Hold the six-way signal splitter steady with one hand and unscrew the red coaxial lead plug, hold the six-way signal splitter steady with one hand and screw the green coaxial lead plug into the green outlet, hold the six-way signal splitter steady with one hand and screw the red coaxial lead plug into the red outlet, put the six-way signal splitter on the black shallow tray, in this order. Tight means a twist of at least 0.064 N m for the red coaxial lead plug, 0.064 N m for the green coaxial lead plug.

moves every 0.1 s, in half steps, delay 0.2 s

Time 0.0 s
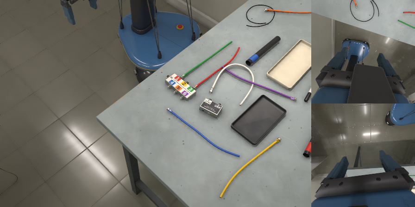C556 R431681468500600500563500578094e459633542 L580670546500600500437500423094e559630620

hold
B500498500
B501494500
B502489500
L498500497 B504483501
B505477501
B505472501
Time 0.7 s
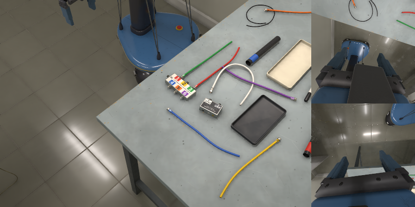C556 R430680464500600500563500578094e457633538 L579669542500600500437500422094e557630616

B506467500
B507463501
B508459501
B509455501
B509451501
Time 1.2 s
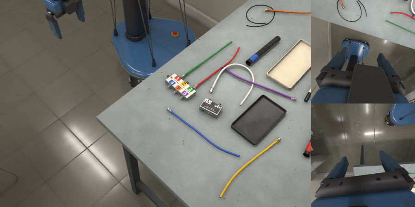C556 R422681448500600500563500578094e450633525 L571670527500600500437500422094e550630603

B510449502
B510447502
B511445501
B511443501
B511442501
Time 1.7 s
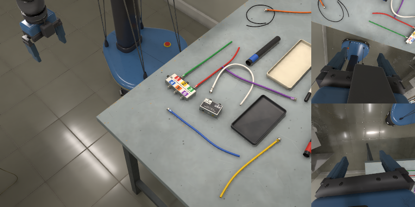C556 R409681423500600500562500578094e438633500 L558670502500600500438500422094e537630579

B510443502
B511444502
B511445501
B510446501
B510448502
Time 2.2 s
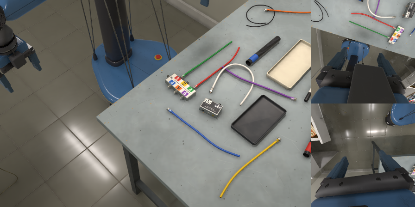C556 R395681393500600500562500579094e423633471 L543670473500600500438500422094e522630551

B510451501
B509455501
B508458501
B507462501
B506466501
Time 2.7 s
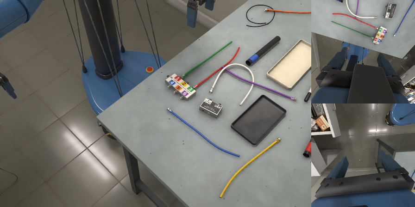C556 R383681368500600500561500579094e411633445 L531670449500600500438500421094e509630525

B505472501
B504477500
B503482500
B503487501
B502493501
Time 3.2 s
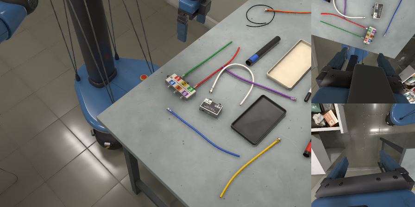C556 R376681353500600500561500579094e403633429 L523670434500600500438500421094e501630509

R502496503
hold
hold
hold
hold
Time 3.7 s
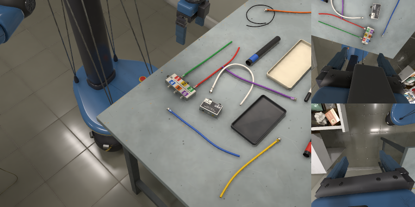C556 R375681351500600500561500579094e401633426 L522670432500600500439500421094e499630506

hold
hold
hold
hold
hold
